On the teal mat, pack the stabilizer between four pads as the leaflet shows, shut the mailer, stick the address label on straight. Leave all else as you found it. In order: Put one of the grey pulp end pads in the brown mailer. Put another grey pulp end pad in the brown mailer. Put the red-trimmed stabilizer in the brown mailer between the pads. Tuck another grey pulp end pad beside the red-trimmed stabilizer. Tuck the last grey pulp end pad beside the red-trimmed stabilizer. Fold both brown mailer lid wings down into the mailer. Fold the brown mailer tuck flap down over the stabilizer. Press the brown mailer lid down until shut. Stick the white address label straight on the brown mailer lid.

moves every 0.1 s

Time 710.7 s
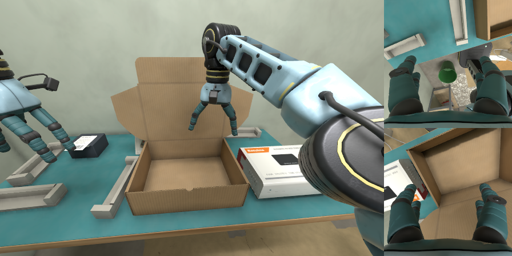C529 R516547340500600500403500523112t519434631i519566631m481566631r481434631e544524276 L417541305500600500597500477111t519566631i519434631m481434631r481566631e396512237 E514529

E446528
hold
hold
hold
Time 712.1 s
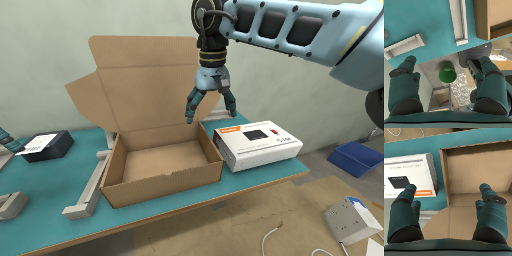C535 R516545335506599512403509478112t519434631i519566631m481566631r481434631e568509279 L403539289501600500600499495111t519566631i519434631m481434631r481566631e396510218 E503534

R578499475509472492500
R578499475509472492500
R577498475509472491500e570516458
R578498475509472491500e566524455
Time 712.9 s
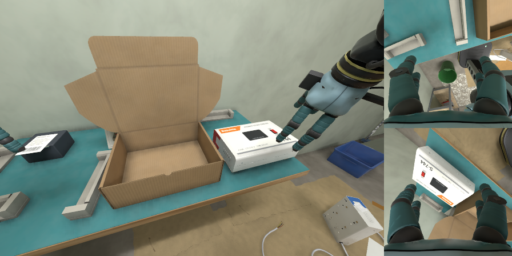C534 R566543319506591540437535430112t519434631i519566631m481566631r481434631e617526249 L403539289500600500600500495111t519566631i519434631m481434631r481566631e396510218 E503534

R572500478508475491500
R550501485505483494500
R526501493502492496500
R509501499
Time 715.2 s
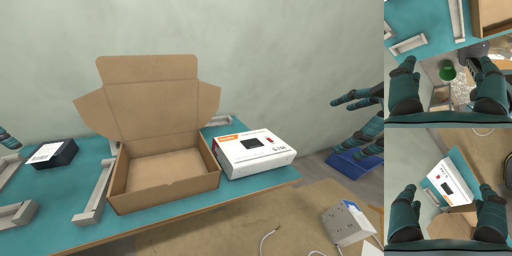C534 R588541312502587550462547420112t519434631i519566631m481566631r481434631e625542240 L403537289500600500600500495111t519566631i519434631m481434631r481566631e396510218 E503534

R501475501e500473500 L501475501e499475500
R502476501e500474500 L501475501e500474500
R502476501e500474500 L501475501e500475500
R501477501e500475500 L501476501e500475500
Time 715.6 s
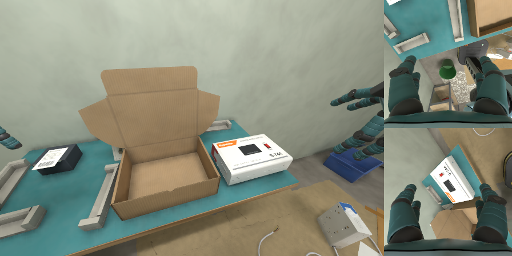C534 R589540312503587550462547420112t519434631i519566631m481566631r481434631e625542240 L403537289500600500600500495111t519566631i519434631m481434631r481566631e396510219 E503534

R501477501e500475500 L502477501e499476500
R501477501e500475500 L502477501e499476500
R501477501e500475500 L501476501e499476500
R501477501e500474500 L501475501e500475500
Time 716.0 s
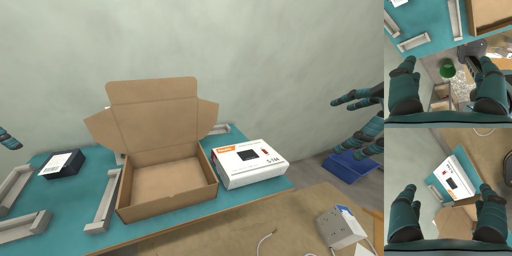C534 R588541312503587550462547420112t519434631i519566631m481566631r481434631e625541240 L403538289500600500600500495111t519566631i519434631m481434631r481566631e396509219 E503534

R501479501e500476500 L501478501e499476499
R501484501e501480499 L501484501e498479498
Re501488499 L501491501
hold
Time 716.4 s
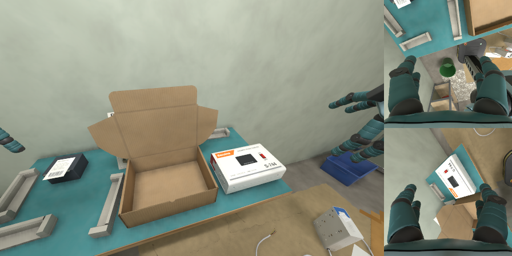C534 R588543312503587550462547420112t519434631i519566631m481566631r481434631e626543239 L403540289500600500600500495111t519566631i519434631m481434631r481566631e396510218 E503534

hold
R502501502
hold
hold
hold
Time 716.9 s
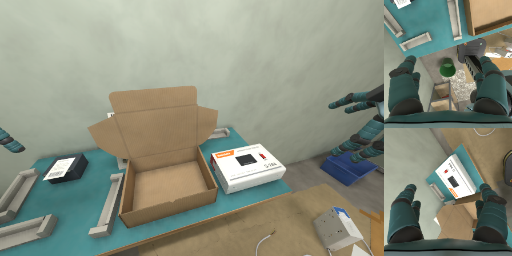C534 R589543312503587550462547420112t519434631i519566631m481566631r481434631e626542239 L403539289500600500600500495111t519566631i519434631m481434631r481566631e396510218 E503534

B500499504
R501501501 B499497515
B497493532
L502500501 B496490548
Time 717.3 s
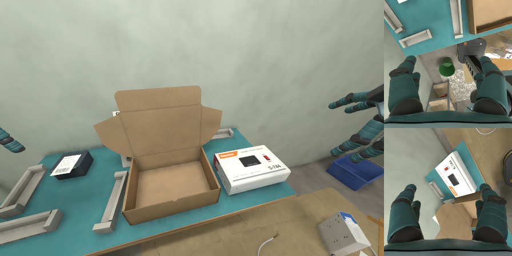C535 R589543312503587550462547420112t519434631i519566631m481566631r481434631e626542239 L403540289500600500600500495111t519566631i519434631m481434631r481566631e396510218 E503534

B496487559
B495486564
B495487562
B496489555
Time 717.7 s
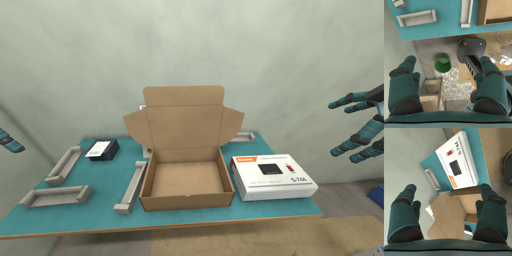C535 R588543312502587550462547420112t519434631i519566631m481566631r481434631e625542239 L403539289500600500600500495111t519566631i519434631m481434631r481566631e395510218 E503534

B497491543
B498494527
hold
hold
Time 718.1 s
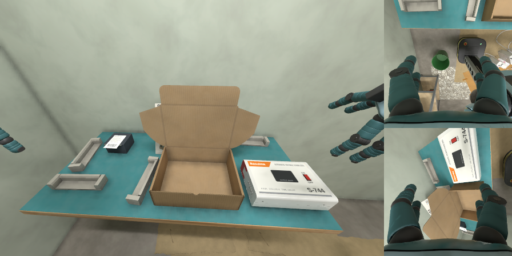C535 R588543312502587550462547420112t519434631i519566631m481566631r481434631e625542239 L403539289500600500600500495111t519566631i519434631m481434631r481566631e395510218 E503534

hold
hold
hold
hold
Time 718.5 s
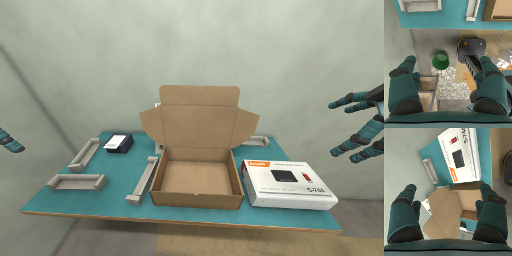C535 R588543312502587550462547420112t519434631i519566631m481566631r481434631e625542239 L403539289500600500600500495111t519566631i519434631m481434631r481566631e395510217 E503534

L502503502501501497500
L507507506503502492500e495505500
L514513512506503485500e490510500
L523517518509504477500e486515500
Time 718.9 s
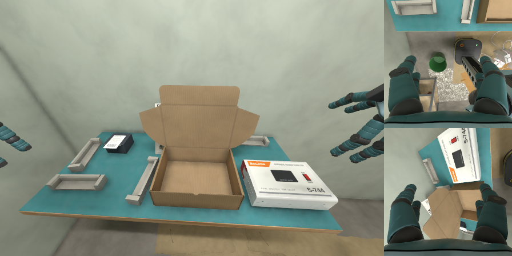C535 R588543312502587550462547420112t519434631i519566631m481566631r481434631e625542239 L405541291508600503599492493111t519566631i519434631m481434631r481566631e393511218 E503534

L533518525512505468500e480522502
L543514531515504459500e476528504
L551507536517502451500e473535506
L557496541518498444500e471541510
